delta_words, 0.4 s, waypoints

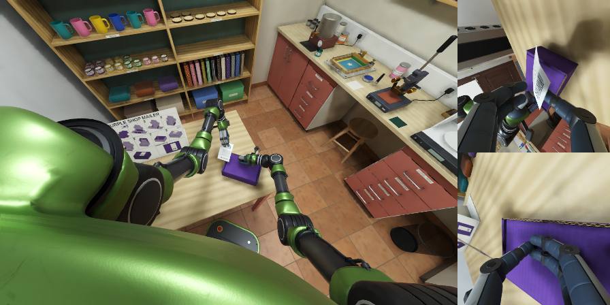R 81 864 440, -48 81 34, 82 55 -15, 0, tips 0 -9 145, 12 3 146, -12 -1 144. L -11 771 509, 22 66 -72, 23 68 70, 22, tips 0 21 146, 12 -19 146, -12 -19 147. Base. Camera 1747, 0 87 50, 100 0 0

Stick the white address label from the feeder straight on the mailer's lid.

R left 2 up 19 near 3 tipaway 0t500502499i500499500m500504502 L away 1t500500499i500500500m500500500 B500500500
